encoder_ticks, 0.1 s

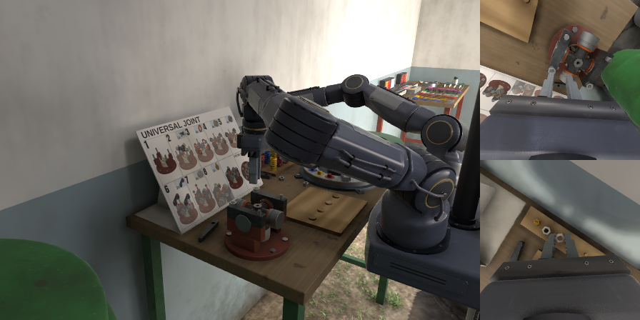R joints 12 70 29 44 -35 50 -30, 748 -160 896, 37 29 -88, 62 -79 0, 18. L joints 55 49 87 103 -65 93 -116, 432 256 1015, 0 0 -100, -34 94 0, 24. Torso joints 532. Base. Camera -43 1003 1375, 54 -77 -34, -82 -58 1
2184,2839,2380,2550,1649,2618,1709,18,2673,2602,3041,3225,1313,3107,732,24,532,0,0,2048

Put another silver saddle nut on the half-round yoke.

2191,2765,2383,2628,1654,2622,1738,0,2730,2548,3034,3229,1351,3076,977,24,532,0,0,2048
